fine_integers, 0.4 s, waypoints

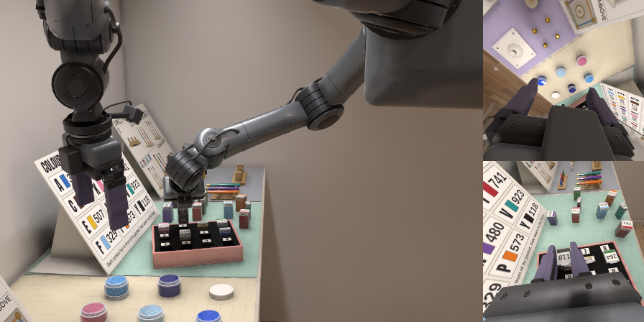R 571 -317 115, 38 -70 -60, -88 -48 0, 27. L 483 167 265, 5 -19 -98, 88 -46 14, 94. Base. Camera 18 846 533, 31 -92 -24, -95 -32 -1
57060,-31735,11544,21205,-12586,10497,2656,48273,16655,26493,25335,15119,-743,9400,0,0,0

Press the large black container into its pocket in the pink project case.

57215,-31792,9944,21166,-12587,10617,1874,48282,16654,26497,25332,15117,-746,9400,9,-9,1
